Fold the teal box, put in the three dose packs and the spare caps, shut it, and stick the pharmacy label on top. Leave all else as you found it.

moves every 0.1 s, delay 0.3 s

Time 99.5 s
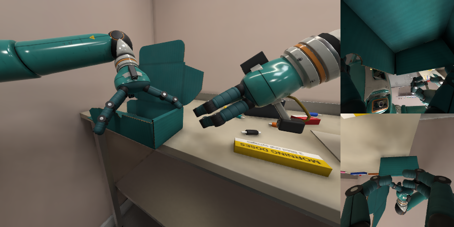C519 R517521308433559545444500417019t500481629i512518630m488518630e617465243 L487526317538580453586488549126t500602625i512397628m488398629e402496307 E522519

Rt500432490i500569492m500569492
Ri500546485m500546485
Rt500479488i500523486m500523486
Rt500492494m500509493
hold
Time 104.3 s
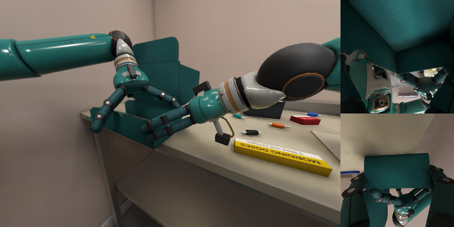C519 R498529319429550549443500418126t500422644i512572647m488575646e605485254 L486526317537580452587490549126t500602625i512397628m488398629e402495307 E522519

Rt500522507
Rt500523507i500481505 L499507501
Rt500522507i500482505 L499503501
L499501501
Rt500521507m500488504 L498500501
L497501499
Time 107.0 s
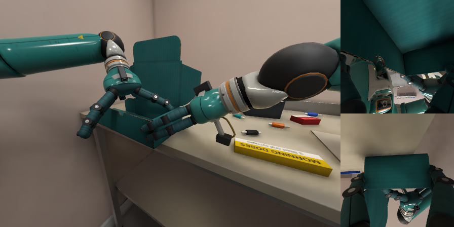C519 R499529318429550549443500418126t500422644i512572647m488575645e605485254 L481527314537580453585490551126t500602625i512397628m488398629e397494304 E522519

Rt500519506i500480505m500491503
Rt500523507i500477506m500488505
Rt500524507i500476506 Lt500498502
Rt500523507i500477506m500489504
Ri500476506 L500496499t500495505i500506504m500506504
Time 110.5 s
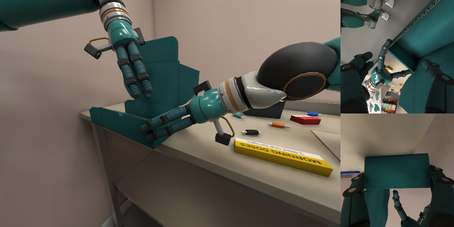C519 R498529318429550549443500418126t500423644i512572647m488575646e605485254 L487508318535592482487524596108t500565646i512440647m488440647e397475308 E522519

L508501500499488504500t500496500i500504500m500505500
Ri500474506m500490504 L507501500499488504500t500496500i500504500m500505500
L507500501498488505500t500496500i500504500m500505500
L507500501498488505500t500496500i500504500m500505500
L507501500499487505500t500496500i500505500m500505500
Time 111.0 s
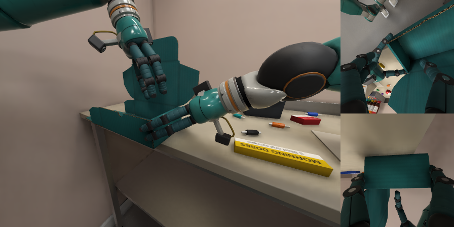C519 R498529318429550549443500418126t500423644i512572647m488575646e605485254 L490509319531594488462524589096t500559646i512445647m488447647e402474311 E522519

L507501500499487504500t500496500i500505500m500505500
Rt500523507m500491503 L507501500499488504500t500496500i500505500m500505500
L507500501499488505500t500496500i500505500m500505500
L508501501498488505500t500496500i500505500m500505500
Rt500521507i500475506m500492503 L507503501499489504500t500496500i500505500m500505500
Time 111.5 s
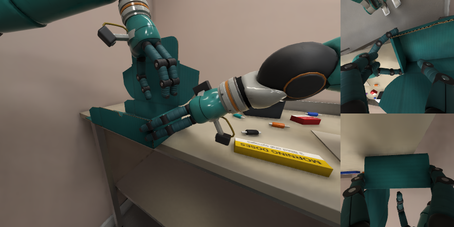C519 R498529318429550549443500418126t500422644i512572647m488575646e605485254 L494509319525596492440522577083t500553646i512452647m488455646e408473314 E522519

Rt500519506i500477506m500493503 L506505501499490504500t500496500i500505500m500505500
Rt500518506i500479505 L505506501499492503500t500496500i500505500m500505500
Rt500517506i500480505m500494503 L504508502499495502500t500496500i500505500m500505500
Rt500521506i500478505m500491503 L503510502500497501500t500495500i500505500m500505500
Rt500524507i500475506m500488504 L502510502t500495500i500505500m500505500
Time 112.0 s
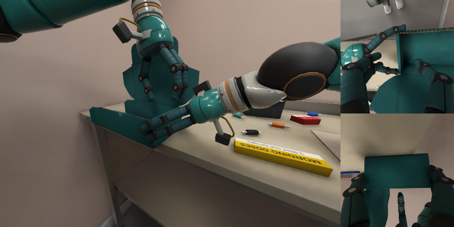C519 R498529318429550549443500418126t500422644i512572647m488575646e605485254 L498510319519598494424518562070t500547646i512459647m488462647e415472317 E522519

L501508501t500495500i500505500m500505500
Rt500522507i500476506m500491504 Lt500495500i500505500m500505500
Rt500519506i500477505m500493503 Lt500495500i500505500m500505500
Rt500518506i500479505m500494503 Lt500495500i500505500m500505500
Rt500520506i500478505m500492503 Lt500495500i500505500m500505500
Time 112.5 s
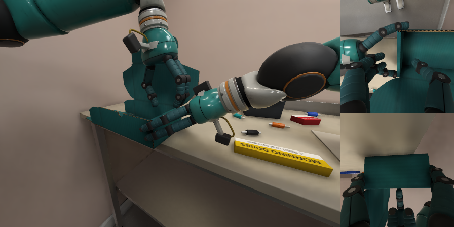C519 R498529318429550549443500418126t500423644i512572647m488574646e605485254 L499515320517598494420517557056t500540646i512466647m488469647e417475317 E522519

Rt500521507i500477506m500490504 Lt500495500i500505500m500505500
Lt500495500i500505500m500505500
Rm500491503 Lt500495500i500505500m500505500
Lt500494500i500505500m500505500
Rt500522506i500475505m500491503 Lt500494500i500505500m500505500
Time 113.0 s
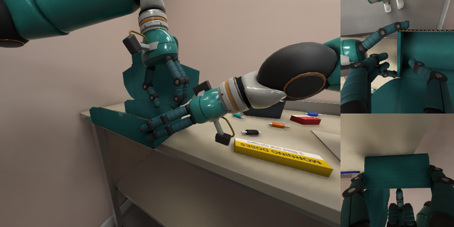C519 R498529318429550549443500418126t500423644i512572647m488576646e605485254 L499515320517598494420517558041t500533646i512473647m488476647e417475317 E522519

Lt500494500i500505500m500505500
Rt500520506i500477506m500493503 Lt500494500i500505500m500505500
Rt500518506i500479505 Lt500494500i500505500m500505500
Rt500516506i500482505m500494503 Lt500494500i500505500m500505500
Rt500518506i500480505m500492503 Lt500494500i500506500m500505500
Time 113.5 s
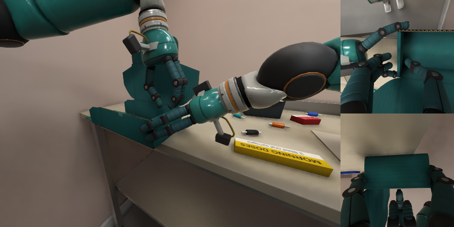C519 R498529318429550549443500418126t500423644i512572647m488575646e605485254 L499515320517598494420517558026t500524646i512480647m488483647e417475317 E522519

Rt500520507i500478506m500490504 Lt500494500i500506500m500505500
Lt500494500i500506500m500505500
Rt500521507 Lt500494500i500506500m500505500
Rt500522507i500476506m500489504 Lt500494500i500506500m500504500
Rt500523507i500475506 L501502499t500494500
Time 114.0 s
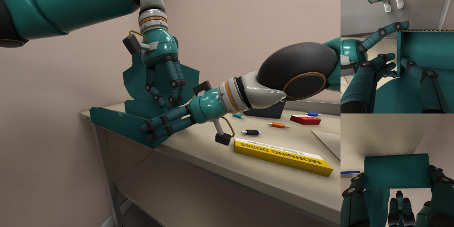C519 R498529318429550549443500418126t500422644i512572647m488575646e605485254 L499515320517598494420517558011t500516646i512487647m488490647e417475317 E522519

L503505499t500497499i500503499m500503499
L502507499t500490495i500508496m500508496
L501507500t500484491i500513493m500513493
L500506500t500482490i500515493m500515493
L500505500t500489495i500509496m500509496
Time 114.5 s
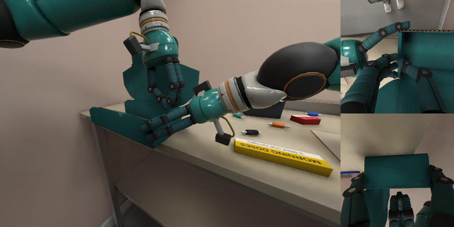C519 R498529318429550549443500418126t500422644i512572648m488575646e605485254 L500516319517598494420517558000t500507646i512495647m488495647e417475317 E522519

L500503500t500496499i500503499m500503499
Lt500501500i500499500m500499500
Lt500501500
Ri500474506m500490504 Lt500493496i500507497m500507497
L500503501t500485491i500514493m500514493
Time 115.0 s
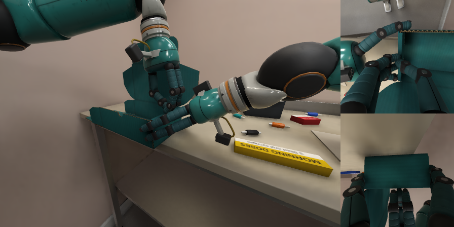C519 R498529318429550549443500418126t500422644i512572648m488575646e605485254 L500518319517598495420517558000t500503644i512498645m488498645e417476317 E522519

L499506501t500482488i500516491m500516491
L499509501t500485491i500513493m500513493
Rm500491503 L498511501
L497513501t500484490i500514493m500514492
Rt500522507m500492503 L497513502
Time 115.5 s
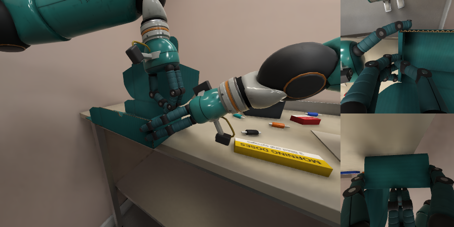C519 R498529318429550549443500418126t500422644i512572648m488575646e605485254 L500519319518598494420518558000t500502642i512499644m488499645e417477317 E522519

Rt500521506i500476505 L497513502
Rt500520506i500477505m500493502 Lt500484491i500514495m500515492
Rt500519506i500479505m500493502
Rt500518506i500480505m500494502 L497511502
Rt500517506i500482505m500495502 L497507502
Rt500516505i500483504 L497502501
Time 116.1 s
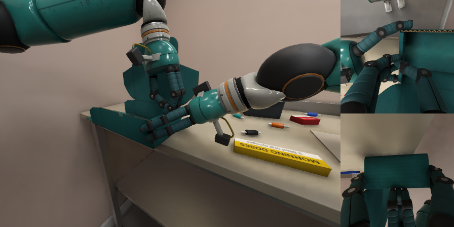C519 R498529319429550549443500418126t500422644i512571648m488574646e604486254 L501520320518598494420518558000t500501641i512500642m488499645e417477317 E522519

Rt500515505i500484504m500496502 L498497501
L498493501i500515493
Rt500514505i500485504 L496493503m500516492
Rt500516506i500482505m500492503 L494497504m500515492
Rt500520507i500479506m500489504 L496502503t500483490
Rt500521507 L499506501
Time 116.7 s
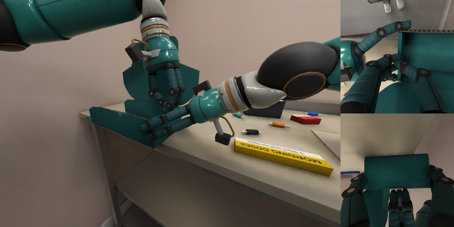C519 R498529318429550549443500418126t500422644i512572647m488575646e605485254 L500518319517598494420517557000t500501642i512500645m488499645e417476317 E522519

Rt500520506i500479505 L500507500
Rt500518506m500492503 L500507500t500488494i500510495m500510495
Rt500517506i500480505m500493503 L500507500t500495497i500505498m500505498
Ri500481505 L500510500t500501500i500499500m500499500
Rt500516506i500482505m500494503 L500513500t500503500i500497501m500497501
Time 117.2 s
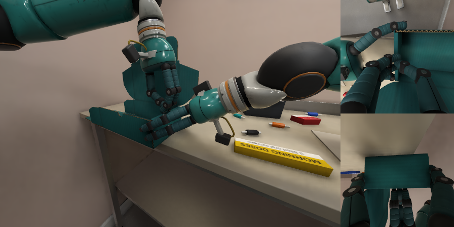C519 R498529318429550549443500418126t500423644i512572648m488574646e605485254 L498518321517598494420517557000t500501642i512500645m488500645e415476317 E522519

L500515500t500502500
Rt500520506i500479505m500491503 Li500496502
Rt500522507m500490503 Lt500501501
Ri500479505m500491503 Lm500496503
Rt500520506 Lt500501500
